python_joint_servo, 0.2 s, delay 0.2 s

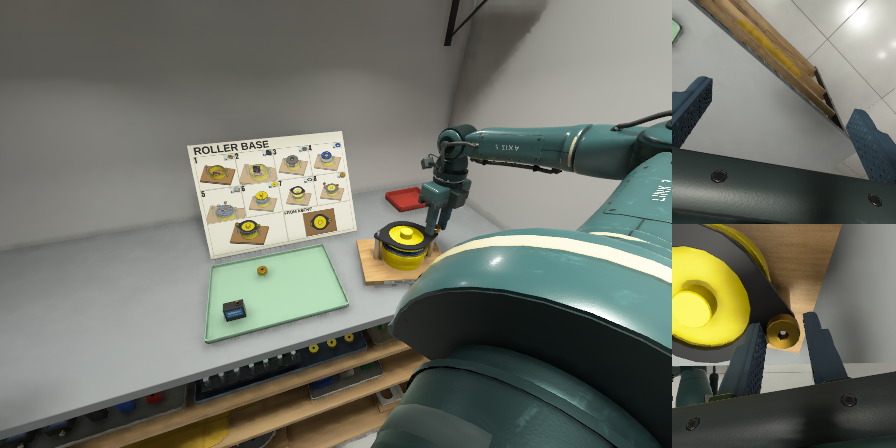R joints 51 109 -65 91 -78 78 2, 267 -627 113, 0 1 -100, -31 -95 0, 32. L joints 104 25 -70 89 -77 115 -111, 443 98 324, 0 0 -100, 0 100 0, 110. Torso joints 350. Base. Head -48 35. Camera 88 -65 495, 55 -61 -57, -74 -67 0
right.servo_j([0.894, 1.898, -1.142, 1.594, -1.364, 1.355, 0.029])
right.gripper.move(0.032)
left.servo_j([1.812, 0.439, -1.229, 1.557, -1.337, 2.008, -1.933])
left.gripper.move(0.110)
torso.move(0.350)
base.move(0.000, 0.000, 0.000)
head.move(-0.835, 0.609)

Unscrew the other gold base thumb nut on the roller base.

right.servo_j([0.853, 1.905, -1.117, 1.596, -1.352, 1.343, 0.936])
left.servo_j([1.813, 0.438, -1.228, 1.556, -1.336, 2.010, -1.933])
